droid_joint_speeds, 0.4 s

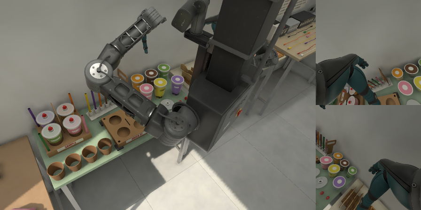R joints -38 68 83 133 90 -98 22, 327 -446 475, 0 0 -100, 100 0 0, 96, tips 15 -12 123, 21 106 124, 4 106 125, -13 107 122. L joints 109 18 -79 100 74 -98 79, 495 -34 505, 0 0 -100, -100 0 0, 96, tips 15 12 123, 23 -106 124, 6 -106 125, -10 -40 69. Torso joints 449. Base. Camera -206 661 1151, 41 -53 -74, -75 -66 6

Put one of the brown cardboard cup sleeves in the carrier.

[0.00, 0.00, 0.00, 0.00, 0.00, 0.00, 0.00, 0.00, 0.000, 0.000, 0.000, 0.000, 0.000, 0.000, 0.000, 0.000, 0.000, 0.000, 0.000, 0.000, -0.09, 0.18, -0.03, 0.24, -0.06, 0.03, 0.06, 0.01, 0.000, -0.009, 0.003, 0.004, 0.011, 0.004, 0.000, 0.010, 0.000, 0.000, 0.000, 0.000, 0.000, 0.000, 0.000, 0.000]
